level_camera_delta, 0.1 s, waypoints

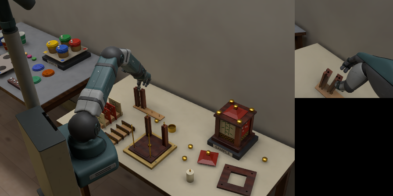R -109 1198 1763, -22 96 17, 61 0 79, 38, tips 15 21 124, 24 73 126, 7 73 125. Base. Camera 1361, -4 59 81, 100 7 0

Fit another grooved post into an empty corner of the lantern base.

R500520500501500500499t500500500i500500500m500500501
